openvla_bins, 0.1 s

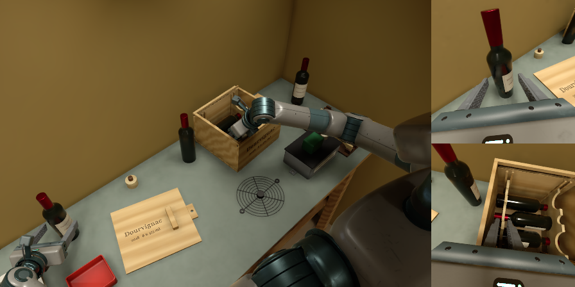R 58 -28 1220, -36 30 88, 71 -53 47, 22. L -496 266 989, -9 -29 95, 99 -10 6, 86. Base. Camera 989, -2 -68 -73

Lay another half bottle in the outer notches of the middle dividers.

129 119 117 128 128 128 43 128 127 132 128 128 128 171 128 128 128
